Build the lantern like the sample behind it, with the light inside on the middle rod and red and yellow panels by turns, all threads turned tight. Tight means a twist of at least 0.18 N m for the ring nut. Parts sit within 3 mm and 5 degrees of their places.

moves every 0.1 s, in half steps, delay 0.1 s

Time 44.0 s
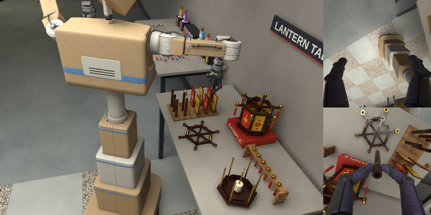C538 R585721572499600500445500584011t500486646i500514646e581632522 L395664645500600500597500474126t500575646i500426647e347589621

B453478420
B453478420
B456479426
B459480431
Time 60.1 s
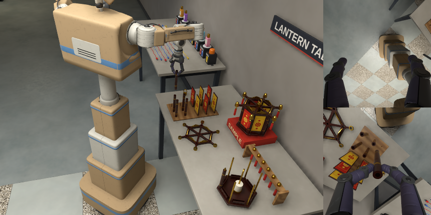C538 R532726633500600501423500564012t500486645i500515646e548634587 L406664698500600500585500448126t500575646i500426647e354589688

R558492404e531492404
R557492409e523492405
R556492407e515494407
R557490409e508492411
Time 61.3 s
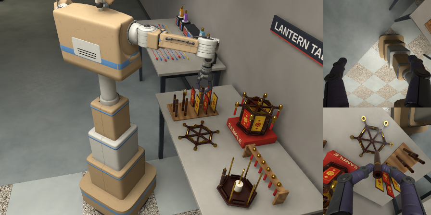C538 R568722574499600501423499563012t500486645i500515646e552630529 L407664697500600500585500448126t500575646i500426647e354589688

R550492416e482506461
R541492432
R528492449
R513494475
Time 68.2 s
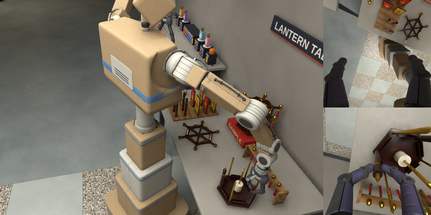C538 R615769436499600501453499588012t500486645i500515646e584651435 L509664635500600500559500420126t500575646i500426647e457589646

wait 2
Rt500507497i500489496
Rt500502499i500496499
Rt500499500i500501500
Rt500497500i500503500
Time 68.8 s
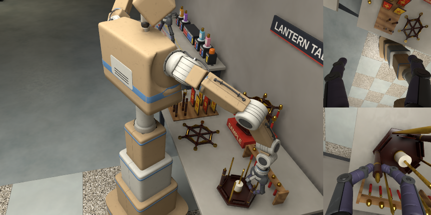C538 R615770436499600501453499588013t500486645i500515646e584652436 L509664635500600500559500420126t500575646i500426647e457589646

Rt500495500i500505500
Rt500492500i500507500
Ri500505501
Rt500497501
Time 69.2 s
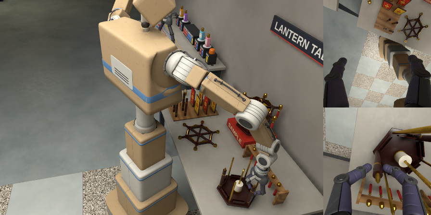C538 R615770436499600501453499588025t500479645i500521646e584652436 L509664635500600500559500420126t500575646i500426647e457589646

R496492499
R496470499
R498444500t500496500i500503500
R498414502
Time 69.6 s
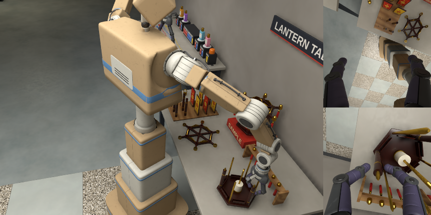C538 R615766436499600500453499588029t500477646i500523647e584650434 L509664635500600500559500420126t500575646i500426647e457589646

R497394505500498502500i500503500
R493384514500496502500
R490386529500492502500
R485402554500492500500
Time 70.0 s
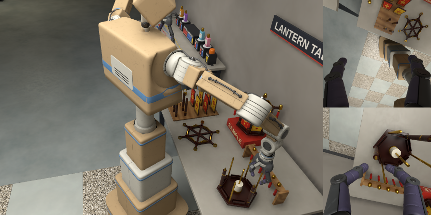C538 R615745438500600501452499588036t500473646i500526647e579637424 L509664635500600500559500420126t500575646i500426647e457589646

R481416577500492500500
R478442599500492502500
R474466610500492502500
R471486616500492502500e548502553
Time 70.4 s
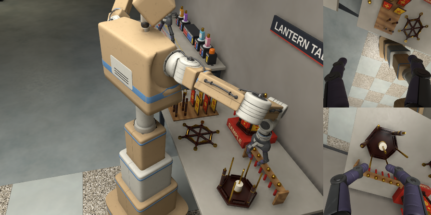C538 R611731454500600501446499584036t500473646i500526647e577633421 L509664635500600500559500420126t500575646i500426647e457589646

R470496612500494502500e552502565
R468500613500494500500
R463506614500494500500
R461508614500494500500
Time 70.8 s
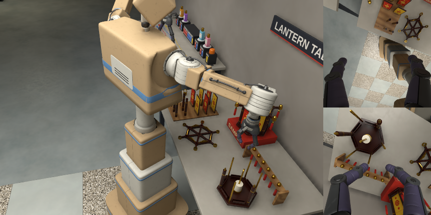C538 R606731478500600500442500582036t500473646i500526647e587633433 L509664635500600500559500420126t500575646i500426647e457589646

R460512611500494502500
R457516607500494500500
R455520607502494500500e526522605
R452522604502494500500e518520607
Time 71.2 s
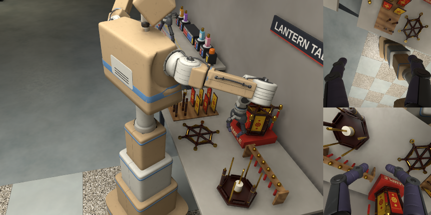C538 R598734501499600499439500579036t500473646i500526647e595638452 L509664635500600500559500420126t500575646i500426647e457589646

R450524604502494500500
R450526602500494500500
R449530600500492500500
R447532597502492500500
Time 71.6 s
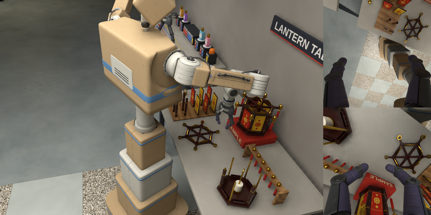C538 R588740523499600499436500576036t500473646i500526647e597643475 L509664635500600500559500420126t500575646i500426647e457589646

R443536598502494500500
R443536591502494500500
R443538591502494500500e450532604
R443538590500494500500e441528600
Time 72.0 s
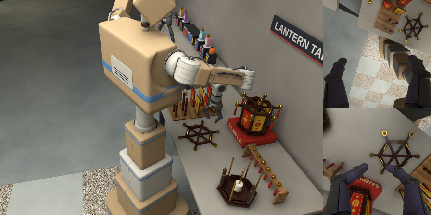C538 R577748543499600500432500573036t500473646i500526647e592651496 L509664636500600500559500420126t500575646i500426647e457589646

R447536587502494498500e434526594
R455528567502496498500
R467520550502496500500
R485510524
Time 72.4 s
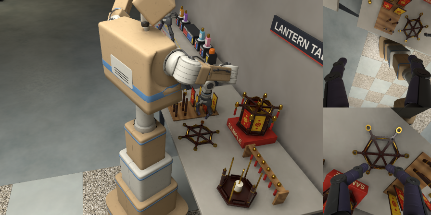C538 R567756560500600499429500571036t500473646i500526647e579656515 L509664636500600500559500420126t500575646i500426647e457589646

R495502505
hold
hold
hold
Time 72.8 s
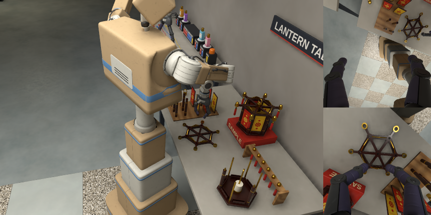C538 R566757562499600500429500570036t500473646i500526647e576657518 L509664636500600500559500420126t500575646i500426647e457589646

hold
R499496494
R500498492
hold
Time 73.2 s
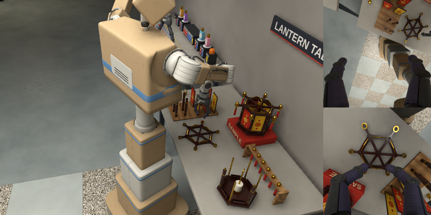C538 R566757562499600500429500570036t500473646i500526647e576657518 L509664636500600500559500420126t500575646i500426647e457589646

R501498494
hold
hold
B501502500
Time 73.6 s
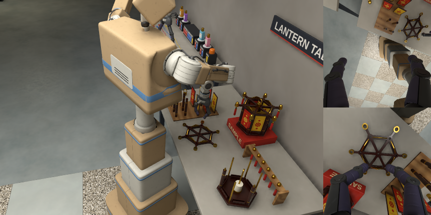C538 R566757562499600500429500570036t500473646i500526647e576657518 L509664636500600500559500420126t500575646i500426647e457589646

B504508502
B508520504
B514532507
B518542509
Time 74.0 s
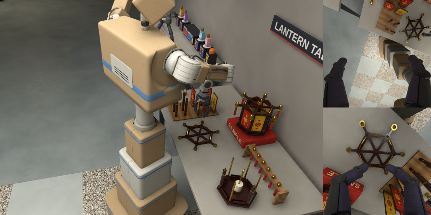C538 R565757567499600501428499570036t500473646i500526647e575657522 L507664640499600500560501420126t500575646i500426647e455589650

B522551512
B524557513
B526561513
B526562513
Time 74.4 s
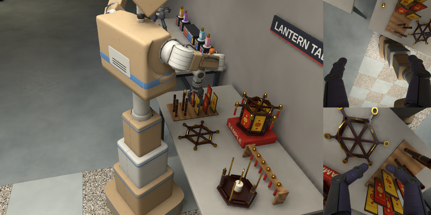C538 R558757594499600500426500567036t500473646i500526647e570657546 L497664665500600500563500422126t500575646i500426647e446589670

B525560513
B523554512
B521548511
B517539509
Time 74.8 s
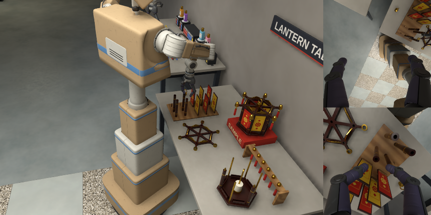C538 R549757622500600500424500564036t500473646i500526647e563657575 L486664691500600500566500424126t500575646i500426647e434589694

B511526506
B506515503
hold
hold
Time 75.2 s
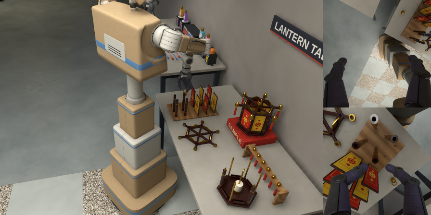C538 R545757633500600500423500563036t500473646i500526647e560657589 L481664702500600500567500425126t500575646i500426647e429589706

hold
hold
hold
hold
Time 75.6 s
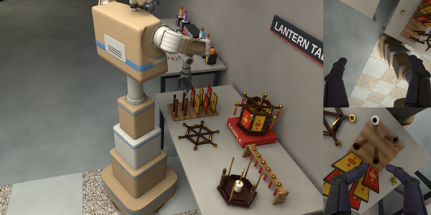C538 R545757633499600500423500563036t500473646i500526647e559657590 L481664701500600500567500425126t500575646i500426647e428589707

hold
hold
R504516491
R506536491
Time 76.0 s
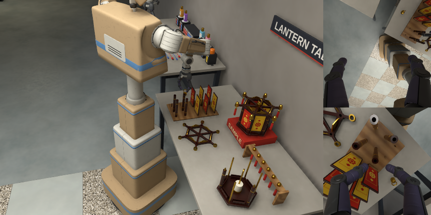C538 R545757633499600500423500563036t500473646i500526647e559657590 L481664701500600500567500425126t500575646i500426647e428589707

R502550491
R501552496
R500546498
R499534496
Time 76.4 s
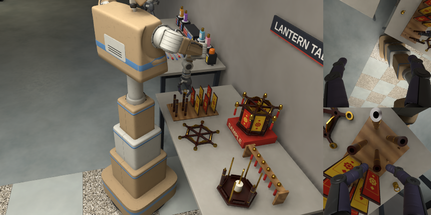C538 R546768632499600499423500563036t500473646i500526647e555663590 L481664701500600500567500425126t500575646i500426647e428589707

R499518496
hold
R499498496
L499498496
Rt500505500i500495500
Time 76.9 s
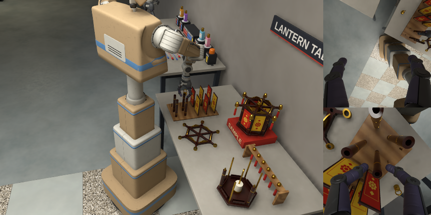C538 R546772632499600500423500563036t500473646i500526647e551666591 L481664701500600500567500425126t500575646i500426647e428589707

hold
Rt500505500i500495500
Rt500505500i500494500
Rt500505500i500495500
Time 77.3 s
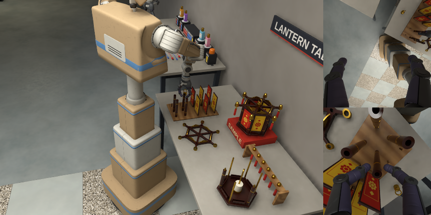C538 R546772632499600500423500563026t500479646i500521647e551666591 L481664701500600500567500425126t500575646i500426647e428589707

Rt500505500i500494500
Rt500505500i500494500
Rt500505500i500494500
Rt500502500i500497499
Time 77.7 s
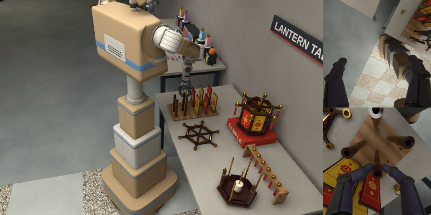C538 R546772632499600500423500563015t500484646i500516647e551666591 L481664701500600500567500425126t500575646i500426647e428589707

Rt500505498i500491496
Rt500509496i500485493
Rt500511495i500484493
R499492496t500512495i500483493
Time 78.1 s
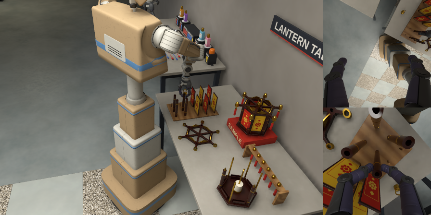C538 R546772632499600500423500563012t500485646i500514646e551666591 L481664701500600500567500425126t500575646i500426647e428589707

R499472496
R499446496
R499416496
R501396496
